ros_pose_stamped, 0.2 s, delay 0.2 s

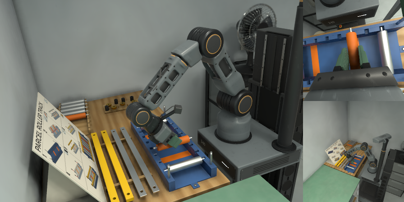R 372 70 80, -66 -1 -75, 0 100 -1, 27. Base. Camera 691 813 616, -28 -86 -42, -94 34 -8
pose: {position: {x: 0.3720, y: 0.0700, z: 0.0795}, orientation: {x: -0.001, y: -0.935, z: 0.004, w: 0.356}}
gripper: {position: 0.0269}
base: {forward: 0.0000, left: 0.0000, turn_left: 0.000}

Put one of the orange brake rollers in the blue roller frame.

pose: {position: {x: 0.3715, y: 0.0710, z: 0.0565}, orientation: {x: 0.000, y: -0.934, z: 0.001, w: 0.358}}
gripper: {position: 0.0000}
